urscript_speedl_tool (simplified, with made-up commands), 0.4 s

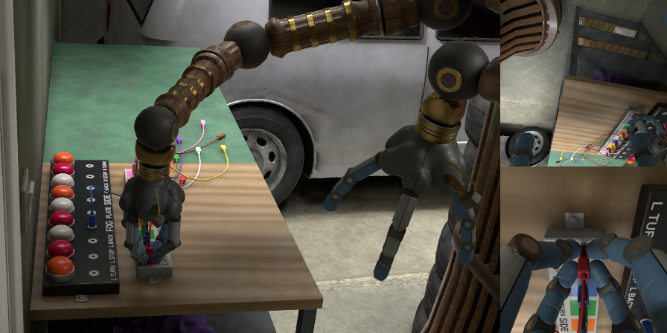R -126 830 1352, -1 100 5, -84 -4 54, 16, tips 0 -18 179, 18 0 179, 1 18 179, -18 -1 179. L 287 563 1050, -9 98 19, -35 15 -93, 195, tips 0 110 179, 110 0 179, 0 -110 179, -110 0 179. Base. Camera 885, 4 42 91, 100 -10 0

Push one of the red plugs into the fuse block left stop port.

right: speedl(in_tool([-0.001, -0.002, 0.005, 0.00, 0.00, 0.00]), a=5)
right: rq_move(253)
right: set_thumb([0.000, 0.000, 0.000])
right: set_index([0.000, 0.000, 0.000])
right: set_middle([-0.003, 0.000, 0.000])
right: set_ring([0.003, 0.003, 0.000])
left: speedl(in_tool([0.000, 0.000, 0.000, 0.00, 0.00, 0.00]), a=5)
left: rq_move(0)
left: set_thumb([0.000, 0.000, 0.000])
left: set_index([0.000, 0.000, 0.000])
left: set_middle([0.000, 0.000, 0.000])
left: set_ring([0.000, 0.000, 0.000])
set_base([0.000, 0.000, 0.000])
